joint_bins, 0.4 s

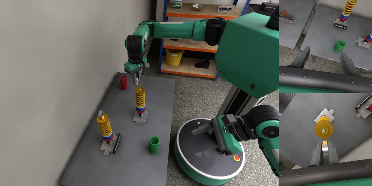R joints 77 55 -67 108 -94 104 -49, 556 -300 1050, 1 -1 -100, 98 19 0, 14. L joints 38 28 -23 128 -132 96 15, 566 135 1076, 57 -43 -70, -61 -79 0, 76. Torso joints 659. Base. Camera 872 259 1584, -37 -61 -70, -85 53 -2

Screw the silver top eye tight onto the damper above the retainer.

128 119 127 132 127 129 141 1 128 128 128 128 128 128 128 176 128 128 128 128
